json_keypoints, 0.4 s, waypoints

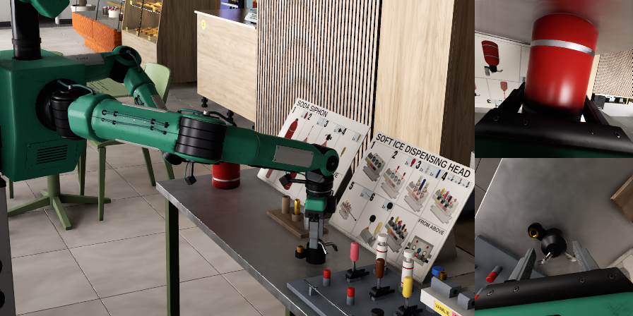R 543 -632 864, 0 -1 -100, 79 62 -1, 68. L 696 -30 902, 96 3 -26, -3 100 1, 89. Base. Camera -663 -1928 1624, 57 77 -30, 81 -59 1
{"right": {"points": [543.5, -631.0, 983.6, 508.4, -658.8, 863.9, 577.6, -604.5, 863.3]}, "left": {"points": [579.8, -32.9, 933.1, 694.1, 24.9, 901.9, 697.0, -84.3, 901.2]}, "base": [0.0, 0.0, 0.000]}

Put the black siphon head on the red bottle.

{"right": {"points": [543.1, -631.0, 957.6, 508.4, -658.6, 837.7, 577.1, -603.9, 837.4]}, "left": {"points": [580.1, -32.9, 933.2, 694.5, 19.8, 901.9, 697.1, -79.4, 901.5]}, "base": [0.0, -0.1, 0.000]}
